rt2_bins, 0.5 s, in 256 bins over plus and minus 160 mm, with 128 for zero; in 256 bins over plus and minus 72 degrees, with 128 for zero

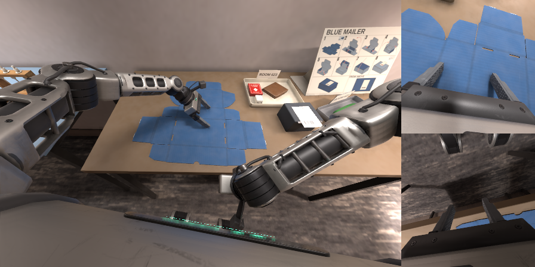R 243 -77 818, 24 2 -97, -9 100 0, 64. L 545 47 819, 7 -66 -75, -100 -10 0, 108. Base. Head 9 55. Camera 111 11 1287, 57 9 -82, 16 -99 0

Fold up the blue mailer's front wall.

0 128 128 128 128 128 128 107 87 124 127 128 128 128 0 128 128 128 128 128
